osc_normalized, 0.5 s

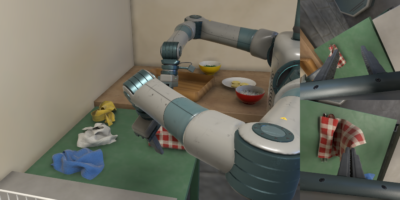R 502 0 152, 0 32 -95, 0 95 32, 2. L 436 298 223, -7 -54 -84, 36 77 -52, 60. Base. Camera 241 1066 694, 27 -88 -39, -96 -28 -4

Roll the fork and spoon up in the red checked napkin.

[-0.004, -0.011, 0.005, 0.003, -0.006, 0.001, 0.99, 0.000, 0.002, -0.001, 0.000, 0.000, 0.000, 0.06, 0.000, 0.000, 0.000]
